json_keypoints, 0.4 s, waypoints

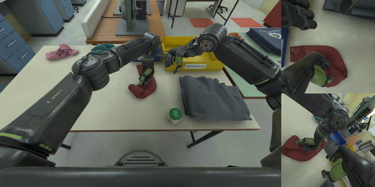R 525 -158 140, 0 2 -100, 86 50 1, 40, tips 15 19 124, 21 74 125, 4 74 125, -13 75 122, -28 77 109. L 503 -14 45, -56 46 -69, -53 43 73, 28, tips 15 -26 124, 21 -67 125, 4 -71 125, -12 -68 122, -27 -70 109. Base. Head 0 54. Camera 97 -3 514, 58 0 -81, 0 -100 0
{"right": {"points": [524.7, -159.5, 259.9, 498.7, -172.8, 139.7, 550.7, -142.6, 140.1], "thumb": [15.2, 19.3, 124.2], "index": [21.2, 74.5, 125.3], "middle": [3.8, 74.3, 125.5], "ring": [-12.7, 74.9, 121.5], "little": [-27.9, 77.1, 109.3]}, "left": {"points": [570.9, -69.6, 127.6, 490.7, -3.8, 62.7, 516.0, -24.4, 28.0], "thumb": [14.9, -26.2, 124.2], "index": [21.1, -66.7, 124.9], "middle": [4.1, -71.0, 125.2], "ring": [-12.5, -67.9, 122.0], "little": [-27.2, -69.5, 109.1]}, "base": [0.0, 0.0, 0.000], "head": [0.001, 0.943]}

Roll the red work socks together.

{"right": {"points": [524.3, -158.8, 260.2, 498.3, -172.4, 140.0, 550.5, -142.1, 140.4], "thumb": [15.3, 19.1, 124.2], "middle": [3.9, 74.8, 125.4], "little": [-27.8, 77.3, 109.3]}, "left": {"points": [553.2, -46.7, 184.3, 485.6, 5.9, 96.0, 522.2, -22.8, 67.7], "thumb": [14.9, -22.3, 124.2], "index": [21.1, -71.5, 124.9], "middle": [4.1, -71.5, 125.2], "ring": [-12.5, -71.8, 122.0], "little": [-27.2, -73.4, 109.1]}}
